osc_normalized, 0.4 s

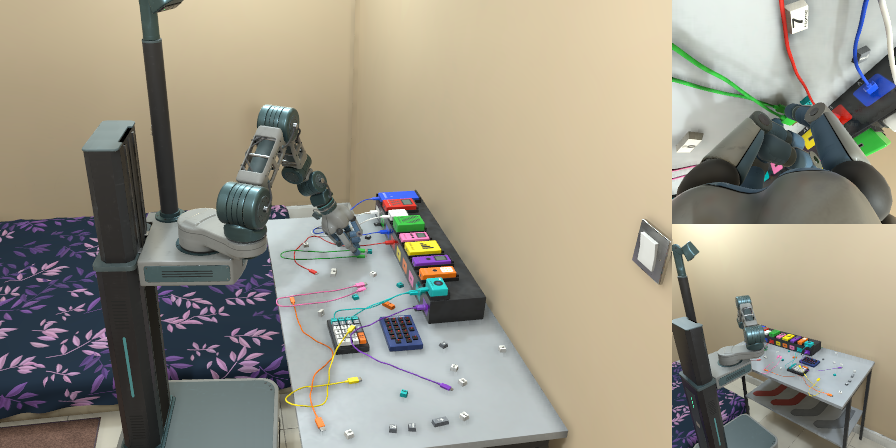R 508 201 35, 53 -4 -84, 84 -7 54, 0, tips 0 21 128, 15 0 161, 0 -19 95, -15 0 161. Base. Camera 322 -1707 1115, 6 89 -46, 100 -6 2

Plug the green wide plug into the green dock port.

[-0.109, 0.117, 0.383, -0.007, 0.004, 0.219, 1.00, 0.000, 0.000, 0.000, 0.000, 0.000, 0.000, 0.000, 0.000, 0.000, 0.000, 0.000, 0.000, 0.000, 0.000, 0.000]
